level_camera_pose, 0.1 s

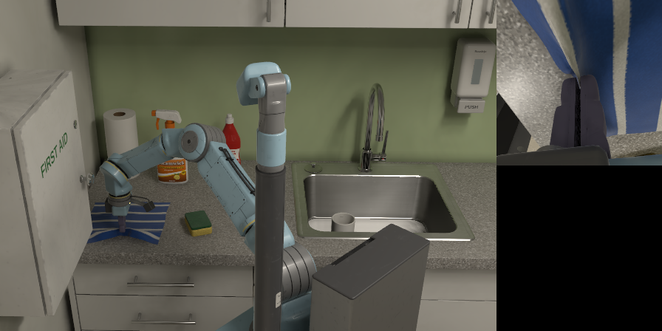R -378 1015 1590, -1 100 -1, 0 1 100, 2. Base. Camera 1957, 0 45 89, 100 0 0
R406754647499600499500501600002 B500500500

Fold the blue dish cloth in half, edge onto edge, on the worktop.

R405747652497600502500498600000
